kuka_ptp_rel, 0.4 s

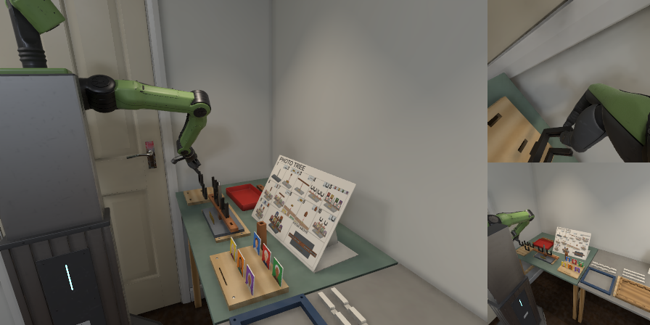R joints -48 82 102 -39 69, 344 -565 113, -5 -47 -88, 99 -12 0, 0, tips 15 36 124, 17 54 125, 7 43 66, -10 38 58. Torso joints 789. Base. Camera -990 -189 558, 86 -42 -28, -45 -89 -3

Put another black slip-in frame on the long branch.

PTP_REL {A1 -0.34, A2 -0.36, A3 3.19, A4 -1.92, A5 -0.17}
